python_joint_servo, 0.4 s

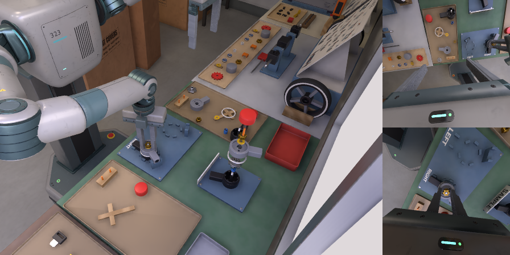R joints 102 25 -108 118 -86 74 157, 498 -68 875, 0 0 -100, 91 41 0, 29. L joints 128 48 -100 112 120 -98 63, 498 257 1134, 0 0 -100, 0 -100 0, 128. Torso joints 635. Base. Camera 941 -518 1642, -35 58 -74, 83 55 4
right.servo_j([1.784, 0.441, -1.877, 2.060, -1.498, 1.292, 2.732])
right.gripper.move(0.029)
left.servo_j([2.227, 0.845, -1.752, 1.950, 2.086, -1.705, 1.101])
left.gripper.move(0.128)
torso.move(0.635)
base.move(0.000, 0.000, 0.000)

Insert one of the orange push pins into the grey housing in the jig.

right.servo_j([1.822, 0.546, -1.852, 2.156, -1.473, 1.329, 2.418])
left.servo_j([2.228, 0.844, -1.752, 1.950, 2.087, -1.705, 1.102])
